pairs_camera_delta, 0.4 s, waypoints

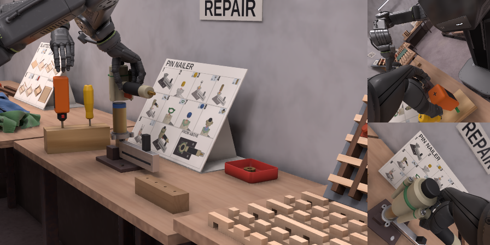R -150 -99 1589, 5 99 11, 82 -10 56, 24, tips 12 20 104, 17 57 106, 4 57 106, -11 57 102, -23 52 92. L -372 -164 1767, 0 98 19, -32 -18 93, 63, tips 12 -2 105, 18 -77 106, 4 -77 105, -11 -77 102, -23 -76 91. Base. Camera 422, 0 -98 -19

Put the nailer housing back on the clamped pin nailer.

R: position x=+1 y=+37 z=+7 rotation rx=-0.3 ry=+1.6 rz=+0.3 grip=-15 thumb thumb_x=+1 thumb_y=+31 thumb_z=-13 index index_x=+0 index_y=-18 index_z=-6 middle middle_x=+0 middle_y=-10 middle_z=-3 ring ring_x=+1 ring_y=-6 ring_z=-2 little little_x=+0 little_y=+0 little_z=+0 | L: position x=+0 y=+0 z=+0 thumb thumb_x=+0 thumb_y=+0 thumb_z=+0 index index_x=+0 index_y=+0 index_z=+0 middle middle_x=+0 middle_y=+0 middle_z=+0 ring ring_x=+0 ring_y=+0 ring_z=+0 little little_x=+0 little_y=-2 little_z=+0 | base forward=+0 left=+0 turn_left=+0.0
